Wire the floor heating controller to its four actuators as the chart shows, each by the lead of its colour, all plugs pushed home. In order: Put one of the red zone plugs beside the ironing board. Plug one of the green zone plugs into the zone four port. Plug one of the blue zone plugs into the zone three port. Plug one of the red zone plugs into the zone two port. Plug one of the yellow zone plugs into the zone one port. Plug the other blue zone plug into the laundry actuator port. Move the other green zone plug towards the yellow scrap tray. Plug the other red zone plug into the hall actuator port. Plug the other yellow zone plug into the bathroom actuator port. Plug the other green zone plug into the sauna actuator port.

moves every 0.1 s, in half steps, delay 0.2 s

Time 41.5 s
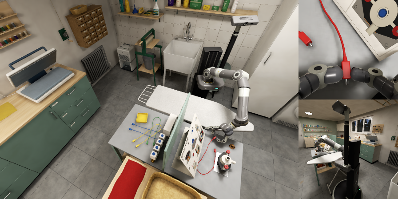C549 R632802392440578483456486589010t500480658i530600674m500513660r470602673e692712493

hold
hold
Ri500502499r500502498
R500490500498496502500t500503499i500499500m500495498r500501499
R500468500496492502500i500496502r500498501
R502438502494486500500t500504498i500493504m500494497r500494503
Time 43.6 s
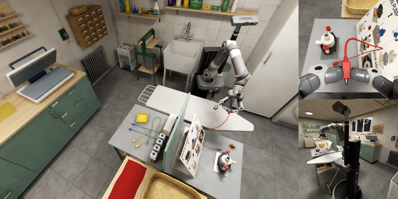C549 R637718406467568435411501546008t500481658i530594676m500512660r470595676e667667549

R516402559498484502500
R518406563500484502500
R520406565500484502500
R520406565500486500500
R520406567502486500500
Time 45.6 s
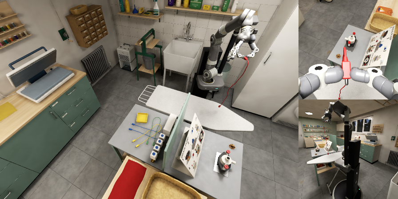C549 R653641459494567426400500507009t500481658i530594676m500513660r470594676e652665580

B497500488
B493500476
R498500502 B490500465
R496498504 B488501455
B485501446
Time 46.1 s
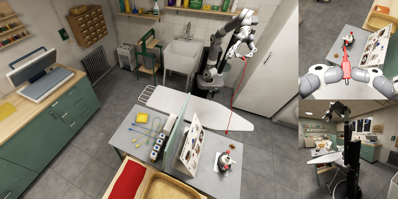C549 R651641460492567426401500510009t500481658i530596675m500513661r470597675e652665581

R498500500 B483501439
B481501433
B480501428
B479502424
B479502423
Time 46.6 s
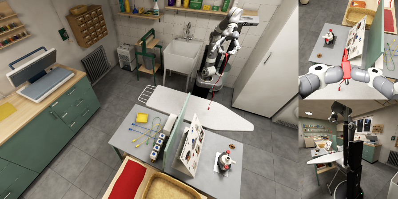C549 R624641476476567430405500532009t500481658i530596675m500513661r470597675e653665592

B479502426
B480501428
B481501431
B482501435
B484501442
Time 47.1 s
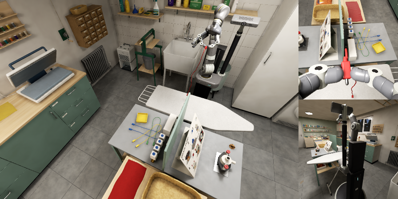C549 R596641503457567440419500558009t500481658i530596675m500513661r470597675e657665606

B486501452
B489501461
B492501471
R500500498 B495500482
B498500492
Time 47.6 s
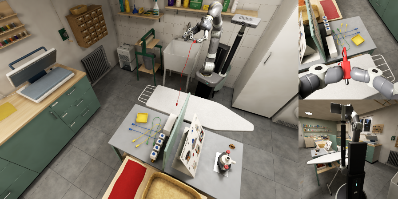C549 R582641527445567450433500574009t500481658i530597675m500513661r470597675e663665615

R502500496 B500500495
B500500489
B500500479
R498498504 B500500471
R498500504 B500500464
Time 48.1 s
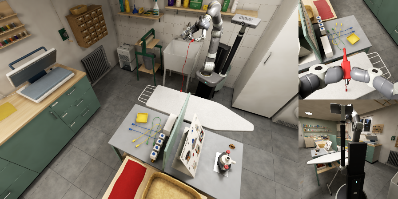C549 R579641532443567453436500577009t500481658i530597675m500513661r470597675e664665617

B500500456
B500500449
B500500443
B501500437
B501500432
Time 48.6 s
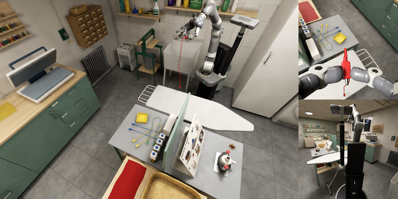C549 R568641548436567462449500586009t500481658i530597675m500513661r470597675e665665619

R498500502 B500501428
B499500425
B500500423
Ri500501500m500494497 B500500421
B500500420
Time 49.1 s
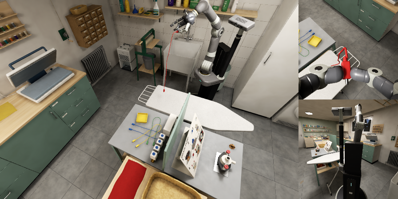C549 R554641580428567480473500596009t500481658i530597675m500513661r470597675e667665621

B500500420
B500501421
B500501422
B501501426
B501501430
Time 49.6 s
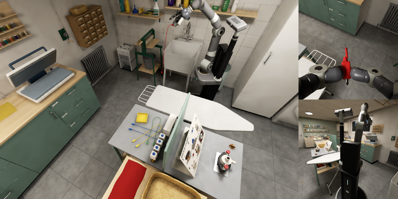C549 R550641618426567503504500600009t500481658i530598675m500513661r470597675e670665624

B500501433
B500501438
B500501445
B500501452
B500501458
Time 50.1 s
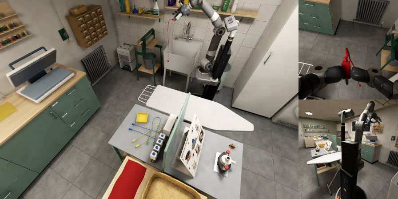C549 R556641652429567523530500595009t500481658i530598675m500513661r470597675e673665625

R500498498 B500501465
B501501474
B501501482
B500501490
R500500498 B502501497
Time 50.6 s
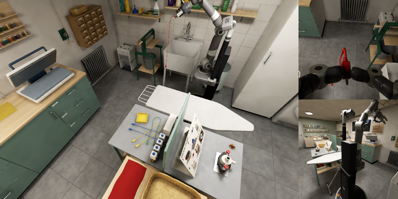C549 R563641670433567533544500590009t500481658i530598675m500513661r470597675e675665626

B511501501
B523501500
Ri500499500m500493497 B535500494
Rt500503498m500494497 B545500491
B553500493
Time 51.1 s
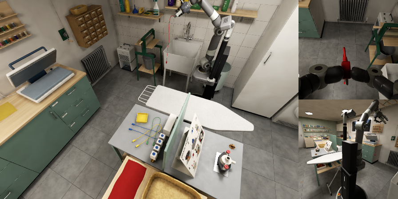C549 R561640671433567533545500589009t500481658i530598675m500513661r470597675e670665628

Ri500501500 B558499493
B561499493
B562499496
B560499496
B554499497
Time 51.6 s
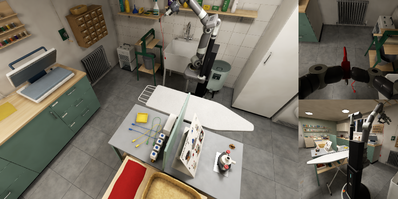C549 R536641684434567534545500589009t500480658i530597675m500513661r470597675e644665641

B546499498
B537499498
Rt500504498i500499500m500493497 B525499499
Rm500495497 B513499500
Rm500494497r500499500
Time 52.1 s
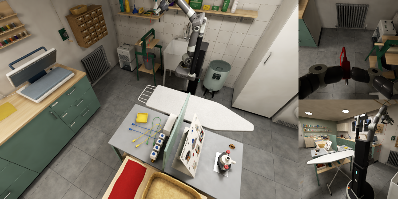C549 R508641699434567534546500589009t500480658i530598675m500513661r470597675e619665654

Rt500505498i500499500m500493496
Rt500504498m500495497 B501499502
Ri500501500 B503499502
Rr500501500 B504499501
B505499501
